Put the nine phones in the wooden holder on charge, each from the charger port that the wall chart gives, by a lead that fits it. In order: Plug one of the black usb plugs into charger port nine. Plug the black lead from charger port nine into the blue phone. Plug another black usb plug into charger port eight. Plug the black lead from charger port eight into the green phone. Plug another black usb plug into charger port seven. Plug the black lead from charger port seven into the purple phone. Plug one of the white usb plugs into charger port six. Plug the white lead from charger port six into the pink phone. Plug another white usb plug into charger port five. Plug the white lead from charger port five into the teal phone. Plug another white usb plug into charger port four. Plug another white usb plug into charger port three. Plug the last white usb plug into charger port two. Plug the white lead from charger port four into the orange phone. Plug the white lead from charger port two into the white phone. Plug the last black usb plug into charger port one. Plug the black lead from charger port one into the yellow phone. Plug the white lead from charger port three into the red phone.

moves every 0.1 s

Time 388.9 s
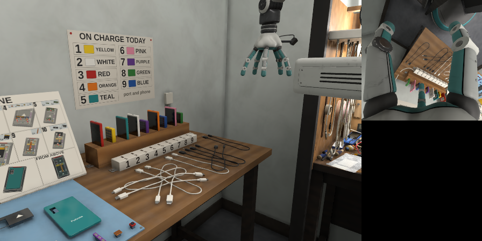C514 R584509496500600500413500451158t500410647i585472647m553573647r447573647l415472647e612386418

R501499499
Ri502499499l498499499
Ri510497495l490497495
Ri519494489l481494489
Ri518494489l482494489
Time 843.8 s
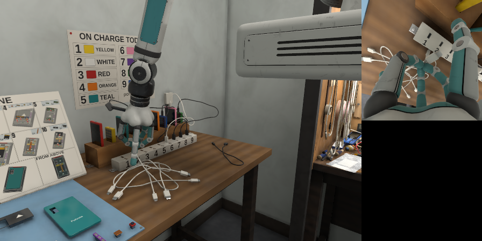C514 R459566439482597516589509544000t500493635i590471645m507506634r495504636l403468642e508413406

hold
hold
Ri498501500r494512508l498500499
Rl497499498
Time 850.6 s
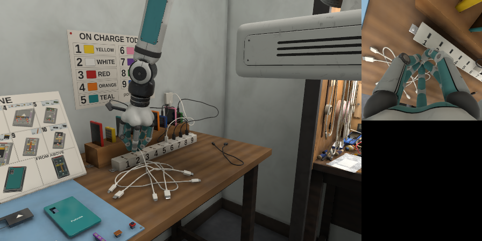C514 R459566439482597516589509544011t500485648i525491652m507511646r492510648l489496648e508413406

Rt500510494m495496499
Rt500510494m496495499
hold
Rt500504499m500495500
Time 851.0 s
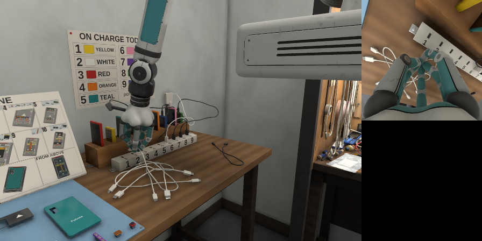C514 R459566439482597516589509544005t500493643i525491652m504509647r491510648l488497649e508413406

hold
hold
Rt500491505i496502498m502502500
Rt500490505i495502498m502503500
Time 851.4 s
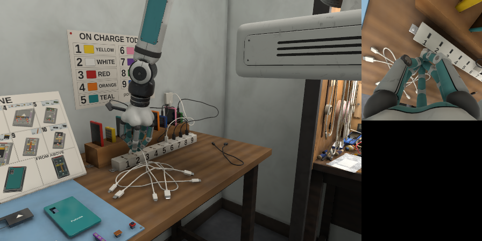C514 R459566439482597516589509544006t500490646i517494649m506507647r492511648l489496648e508413406

Rt500494503i494502497
Rt500500499i493502497m500502500
Ri493502497
Rt500502499i493502497
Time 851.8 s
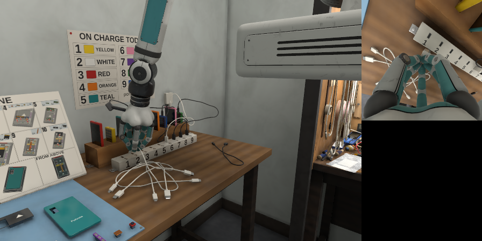C514 R459566439482597516589509544010t500486647i511496646m507510647r493510648l490496648e508413406

Ri493502497
hold
hold
hold
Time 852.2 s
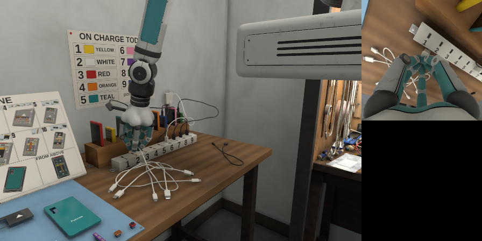C514 R459566439482597516589509544010t500487648i509497646m507511647r493510648l490496648e508413406

Rt500513495i490504494m494491495r505492495l508503495
Rt500522487i487505491m492488492r508488492l512504493
Rt500521487l512504493
Rm492488492r508488492l512504493
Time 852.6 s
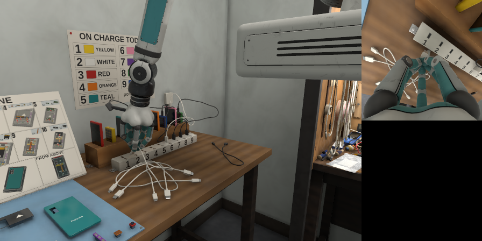C514 R459566439482597516589509544003t500494645i507499644m506510647r494509647l491497647e508413406

Ri488503492
hold
hold
hold
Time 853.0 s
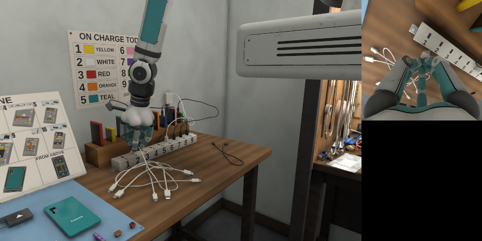C514 R459566439482597516589509544003t500494645i508500645m506510647r494509647l490497648e508413406

Rm493488492
Rl511503493
hold
hold
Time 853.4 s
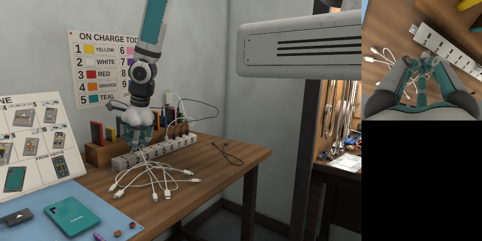C514 R459566439482597516589509544003t500494645i508500645m506510647r494509647l490497648e508413406

Ri505495501l512504493
Rl513504492
Ri505495501
Ri506496500m492488492l513504492
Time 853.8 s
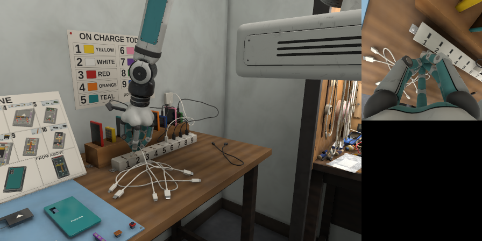C514 R459566439482597516589509544001t500495644i514495646m506507646r494509647l490497647e508413406

Rt500520485i506497500m491489492
Rt500516488i506498500m491490491r507488492l513504492
Rt500514490i506498500r506487492
Rt500517487i506498499
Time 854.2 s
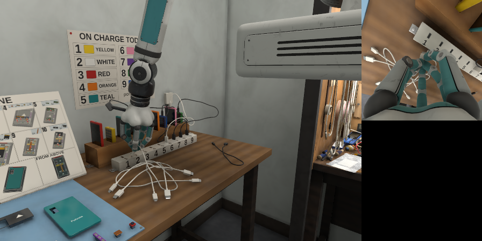C514 R459566439482597516589509544000t500496644i521493646m504505645r495509646l491498647e508413406

Rt500521483i506498499
Ri507498500
Ri509497501
Ri510497501
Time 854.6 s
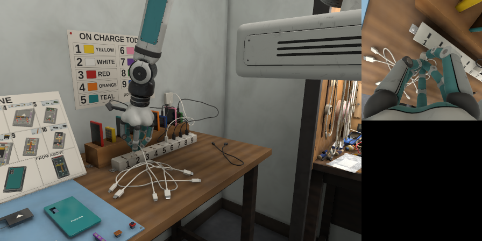C514 R459566439482597516589509544000t500496644i529490646m504506644r495509647l491498647e508413406

Ri510497501l514503492
Ri510497501
Ri511497501
R502497500500500499500i511497501
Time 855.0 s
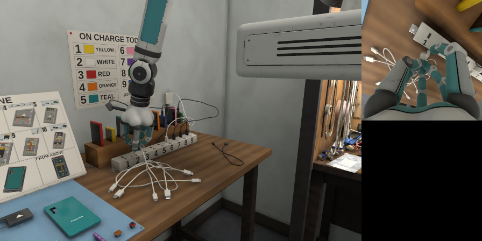C514 R459566439482597516589509544000t500496644i541487647m504506644r495509647l491498647e508413406

R504488499500498497500i509497500
R506479498500496494500
R507472497499494493500
R508469496498493492500
